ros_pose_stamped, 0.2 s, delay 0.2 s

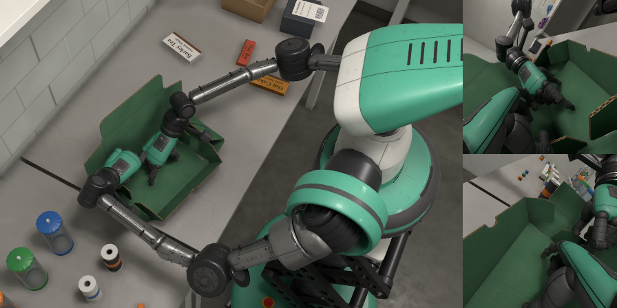R 503 114 15, 0 0 -100, 20 98 0, 60, tips 15 -4 123, 16 98 124, 6 44 74, -10 41 66, -21 39 60. L 558 187 75, 25 -28 -93, 18 95 -24, 24, tips 18 -19 106, 17 -74 108, 6 -43 74, -10 -40 66, -22 -39 59. Base. Camera 70 706 1321, 19 -48 -85, -89 -46 6
right_pose: {position: {x: 0.5028, y: 0.1141, z: 0.0149}, orientation: {x: -0.103, y: -0.995, z: 0.001, w: 0.002}}
right_gripper: {position: 0.0600}
right_thumb: {thumb_x: 0.0151, thumb_y: -0.0041, thumb_z: 0.1234}
right_index: {index_x: 0.0161, index_y: 0.0979, index_z: 0.1239}
right_middle: {middle_x: 0.0062, middle_y: 0.0439, middle_z: 0.0742}
right_ring: {ring_x: -0.0096, ring_y: 0.0406, ring_z: 0.0657}
right_little: {little_x: -0.0214, little_y: 0.0393, little_z: 0.0598}
left_pose: {position: {x: 0.5583, y: 0.1873, z: 0.0751}, orientation: {x: 0.074, y: 0.979, z: -0.133, w: 0.139}}
left_gripper: {position: 0.0242}
left_thumb: {thumb_x: 0.0177, thumb_y: -0.0194, thumb_z: 0.1062}
left_index: {index_x: 0.0166, index_y: -0.0739, index_z: 0.1080}
left_middle: {middle_x: 0.0062, middle_y: -0.0434, middle_z: 0.0742}
left_ring: {ring_x: -0.0101, ring_y: -0.0399, ring_z: 0.0659}
left_little: {little_x: -0.0216, little_y: -0.0391, little_z: 0.0591}
base: {forward: 0.0000, left: 0.0000, turn_left: 0.000}

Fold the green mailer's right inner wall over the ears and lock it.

right_pose: {position: {x: 0.5049, y: 0.1162, z: 0.0136}, orientation: {x: -0.103, y: -0.995, z: 0.001, w: 0.002}}
right_gripper: {position: 0.0439}
right_thumb: {thumb_x: 0.0149, thumb_y: 0.0031, thumb_z: 0.1249}
right_index: {index_x: 0.0145, index_y: 0.0949, index_z: 0.1259}
right_middle: {middle_x: 0.0062, middle_y: 0.0439, middle_z: 0.0743}
right_ring: {ring_x: -0.0096, ring_y: 0.0406, ring_z: 0.0658}
right_little: {little_x: -0.0213, little_y: 0.0393, little_z: 0.0599}
left_pose: {position: {x: 0.5607, y: 0.1893, z: 0.0727}, orientation: {x: 0.074, y: 0.978, z: -0.134, w: 0.139}}
left_gripper: {position: 0.0250}
left_thumb: {thumb_x: 0.0176, thumb_y: -0.0184, thumb_z: 0.1072}
left_index: {index_x: 0.0164, index_y: -0.0743, index_z: 0.1084}
left_middle: {middle_x: 0.0060, middle_y: -0.0434, middle_z: 0.0747}
left_ring: {ring_x: -0.0101, ring_y: -0.0400, ring_z: 0.0654}
left_little: {little_x: -0.0213, little_y: -0.0391, little_z: 0.0591}
base: {forward: 0.0002, left: 0.0005, turn_left: 0.001}
